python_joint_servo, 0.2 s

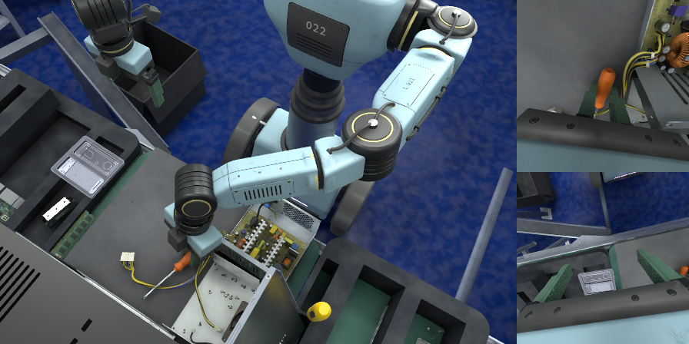R joints 110 51 -87 104 -73 105 -124, 415 -249 968, 0 0 -100, 0 100 0, 110. L joints 95 1 -101 52 -92 73 -143, 616 3 816, 30 -1 -96, 27 96 7, 21. Torso joints 114. Camera 740 235 1633, -39 -23 -89, -51 86 0
right.servo_j([1.921, 0.887, -1.516, 1.820, -1.268, 1.828, -2.161])
right.gripper.move(0.110)
left.servo_j([1.663, 0.014, -1.762, 0.907, -1.612, 1.282, -2.503])
left.gripper.move(0.021)
torso.move(0.114)

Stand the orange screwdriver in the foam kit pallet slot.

left.servo_j([1.674, 0.020, -1.757, 0.915, -1.607, 1.292, -2.503])
left.gripper.move(0.000)
